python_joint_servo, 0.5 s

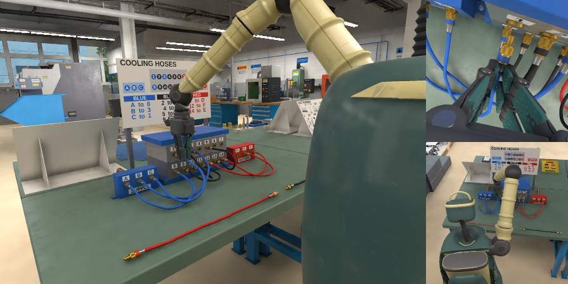R joints 148 14 9 102 -24 -48 31, 751 -253 135, 3 0 -100, -24 -97 0, 9. Torso joints 550. Base. Camera 73 458 391, 59 -78 -21, -80 -59 -3
arm.servo_j([2.578, 0.249, 0.165, 1.783, -0.414, -0.834, 0.536])
arm.gripper.move(0.009)
torso.move(0.550)
base.move(0.000, 0.000, 0.000)

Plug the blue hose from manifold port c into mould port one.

arm.servo_j([2.565, 0.255, 0.172, 1.756, -0.408, -0.863, 0.519])
arm.gripper.move(0.004)
